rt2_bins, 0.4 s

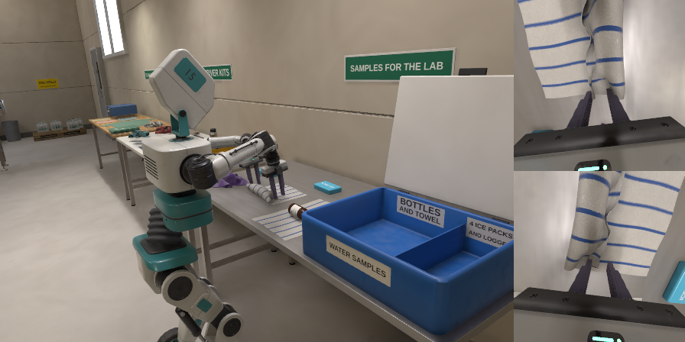R 564 61 37, 14 0 -99, 99 1 14, 36. L 562 291 38, 14 0 -99, -99 -1 -14, 36. Base. Camera -414 -1424 687, 48 83 -28, 85 -52 -7

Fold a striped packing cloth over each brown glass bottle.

0 127 127 133 128 128 128 183 128 128 133 128 128 128 184 128 128 128
